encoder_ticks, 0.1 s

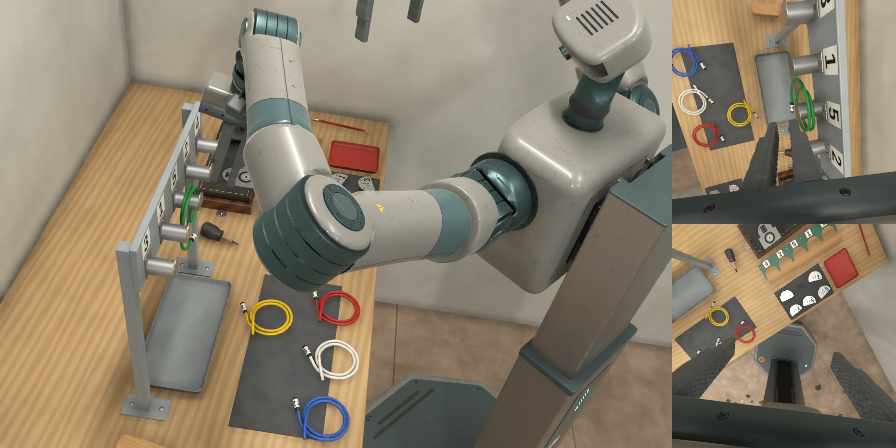R joints 135 6 -89 86 -45 97 -96, 435 79 563, 0 0 -100, 0 -100 0, 128. L joints 18 117 7 127 113 -90 -14, 378 488 438, 18 15 -97, 73 64 23, 15. Torso joints 738. Camera -319 1004 1173, 47 -55 -69, -67 -73 12
3584,2115,1034,3032,1531,3154,955,128,2247,3385,2124,3493,3335,1028,1892,15,738

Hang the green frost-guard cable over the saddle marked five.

3583,2115,1034,3031,1531,3154,955,128,2284,3403,2136,3539,3383,1019,1929,15,738
